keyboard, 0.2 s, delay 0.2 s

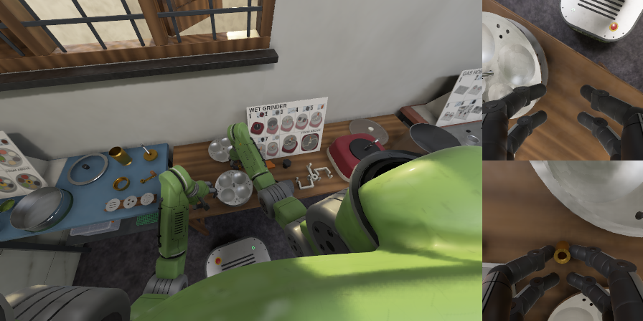R -11 757 450, 0 100 0, -96 0 -27, 14, tips 19 -15 146, 18 15 146, -18 12 145, -18 -12 145. L -150 681 234, 17 98 14, -75 22 -62, 38, tips 19 28 147, 18 -27 147, -18 -27 147, -18 27 146. Base. Camera 783, 0 85 53, 100 0 0

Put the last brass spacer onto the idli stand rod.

R> a1 r29 s7 x14 thumb 0 1 0 index 0 0 1 middle 0 0 1 ring 0 -1 1 L> x1
